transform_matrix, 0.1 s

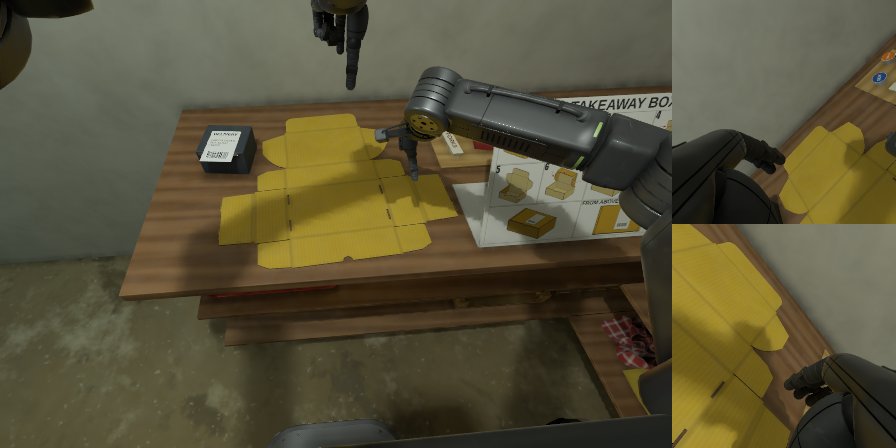R 603 -196 976, -9 -15 -98, 100 -2 -9, 81, tips 13 -10 103, 18 89 104, 3 90 105, -11 90 102, -24 88 86. L 570 -61 1195, -1 1 -100, -100 3 1, 81, tips 13 11 103, 20 -89 104, 5 -90 105, -8 -33 56, -17 -32 51. Base. Head -5 53. Camera 127 -9 1418, 59 -5 -80, -8 -100 0
right matrix: 0.002 0.996 -0.090 0.603 0.988 -0.016 -0.152 -0.196 -0.153 -0.088 -0.984 0.976; gripper: 0.081; thumb: 0.013 -0.010 0.103; index: 0.018 0.089 0.104; middle: 0.003 0.090 0.105; ring: -0.011 0.090 0.102; little: -0.024 0.088 0.086
left matrix: -0.026 -1.000 -0.005 0.570 -1.000 0.026 0.015 -0.061 -0.015 0.006 -1.000 1.195; gripper: 0.081; thumb: 0.013 0.011 0.103; index: 0.020 -0.089 0.104; middle: 0.005 -0.090 0.105; ring: -0.008 -0.033 0.056; little: -0.017 -0.032 0.051
base: 0.000 0.000 0.000
head: -0.081 0.931

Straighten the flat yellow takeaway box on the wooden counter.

right matrix: -0.004 0.996 -0.089 0.615 0.988 -0.010 -0.152 -0.205 -0.152 -0.088 -0.984 0.962
left matrix: -0.070 -0.997 -0.021 0.583 -0.997 0.069 0.035 -0.018 -0.033 0.024 -0.999 1.149; thumb: 0.013 0.010 0.103; little: -0.017 -0.032 0.050
